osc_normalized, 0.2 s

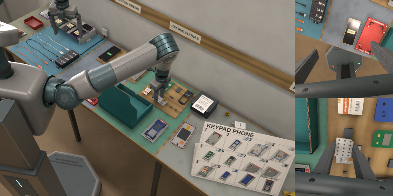R 431 -592 38, 0 0 -100, 83 -55 0, 40. L 518 -66 348, 0 0 -100, 0 -100 0, 128. Base. Camera -593 -632 1279, 63 7 -77, 16 -99 5

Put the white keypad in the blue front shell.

[-0.279, -0.100, 0.002, 0.003, -0.001, -0.467, 0.40, -0.003, -0.002, 0.001, 0.000, 0.000, 0.000, -1.00, 0.000, 0.000, 0.000]
